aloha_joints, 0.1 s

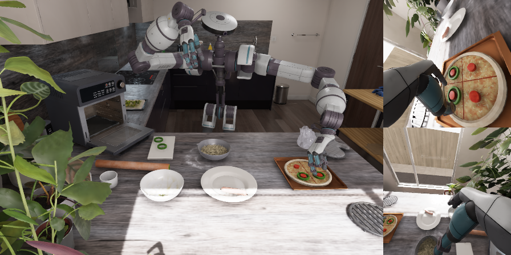R joints 110 29 -53 100 74 -96 73, 697 19 532, -6 39 -92, 100 1 -6, 119, tips 21 -14 152, 30 130 154, 6 130 155. L joints 76 80 -72 86 94 -36 -45, 708 641 52, 23 28 -93, -78 63 0, 38, tips 22 -19 154, 21 -98 155, 9 -56 79. Torso joints 519. Base. Camera 1805 331 737, -86 -27 -43, -30 96 0
[1.329, 1.393, -1.256, 1.504, 1.639, -0.625, -0.790, 0.32, 0.022, -0.019, 0.154, 0.021, -0.098, 0.155, 0.009, -0.056, 0.079, 1.925, 0.509, -0.933, 1.748, 1.286, -1.671, 1.275, 1.00, 0.021, -0.014, 0.152, 0.030, 0.130, 0.154, 0.006, 0.130, 0.155, 0.519, 0.000, 0.000, 0.000]

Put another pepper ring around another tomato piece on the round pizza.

[1.363, 1.409, -1.221, 1.561, 1.624, -0.699, -0.764, 0.37, 0.022, -0.013, 0.154, 0.021, -0.102, 0.155, 0.009, -0.053, 0.088, 1.924, 0.510, -0.933, 1.748, 1.286, -1.670, 1.275, 1.00, 0.021, -0.014, 0.152, 0.030, 0.130, 0.154, 0.006, 0.130, 0.155, 0.520, 0.000, 0.000, 0.000]
